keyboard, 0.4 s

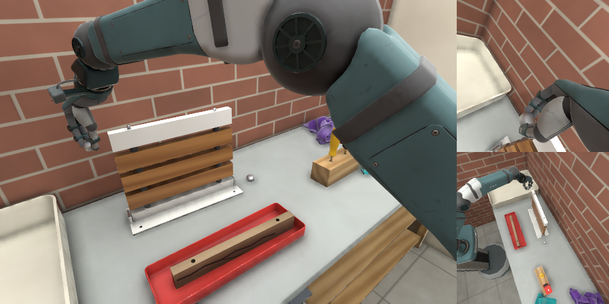R -321 240 503, -3 100 2, -82 -4 57, 21, tips 15 27 125, 23 62 126, 7 62 126. Base. Camera 527, -1 48 88, 100 3 0

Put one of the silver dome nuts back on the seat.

> d45 r52 w49 e5 x15
